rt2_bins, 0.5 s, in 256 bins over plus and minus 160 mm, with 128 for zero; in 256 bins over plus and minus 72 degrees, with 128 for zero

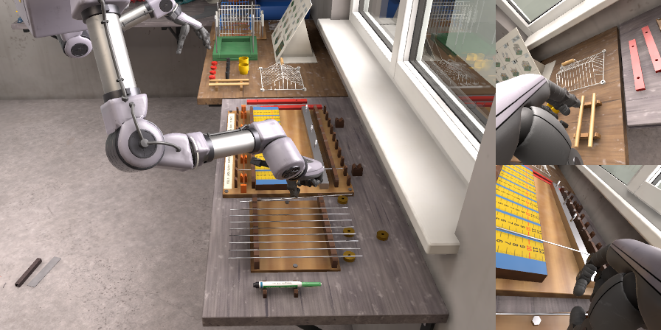R 426 -378 36, 14 11 -98, 87 45 18, 4, tips 15 33 108, 22 60 110, 5 44 74, -11 40 66, -27 38 60. L 487 386 190, 0 0 -100, -100 0 0, 96, tips 15 12 123, 26 -105 124, 5 -106 125, -16 -106 122, -40 -102 103. Base. Camera -185 -1173 743, 42 73 -53, 86 -50 -1

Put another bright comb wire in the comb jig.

0 128 129 108 126 126 127 244 128 128 128 128 128 128 128 128 128 128 128 128 128 128 128 128 128 128 128 128 128 0 128 128 128 128 128 128 128 128 128 128 128 128 128 128 128 128 128 128
